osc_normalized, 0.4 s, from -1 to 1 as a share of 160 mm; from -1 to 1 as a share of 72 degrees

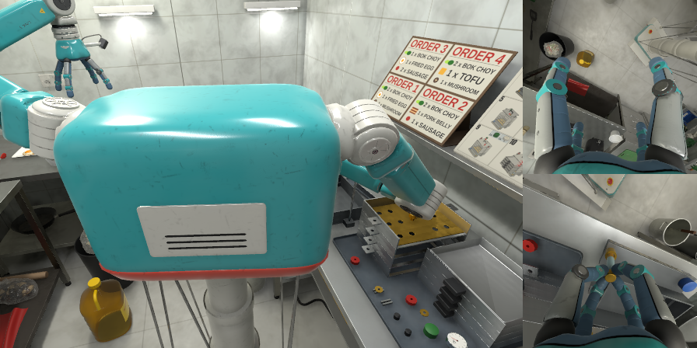R 336 -290 112, 1 1 -100, 99 -15 1, 10, tips 0 -11 122, 12 0 123, 0 12 123, -11 0 123. L 396 417 536, 0 0 -100, 0 -100 0, 126, tips 0 73 123, 73 0 123, 0 -73 123, -73 0 123. Base. Camera -473 -88 746, 86 0 -52, -2 -100 -2

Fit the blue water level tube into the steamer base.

[-0.001, 0.001, -0.059, 0.000, 0.000, 0.000, 1.00, 0.000, 0.000, 0.000, 0.000, 0.000, 0.000, 0.000, 0.000, 0.000, 0.000, 0.000, 0.000, 0.000, 0.000, 0.000, 0.000, 0.000, 0.000, -1.00, 0.000, 0.000, 0.000, 0.000, 0.000, 0.000, 0.000, 0.000, 0.000, 0.000, 0.000, 0.000, 0.000, 0.000, 0.000]
